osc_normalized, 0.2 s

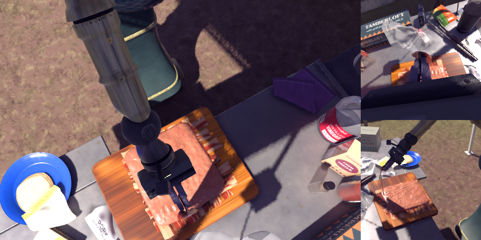R 749 -173 260, 71 1 -70, 0 -100 -1, 4. Camera 757 -184 939, -26 15 -95, 49 87 0

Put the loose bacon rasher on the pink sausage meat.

[-0.032, 0.109, -0.108, 0.000, 0.000, 0.000, 0.97]
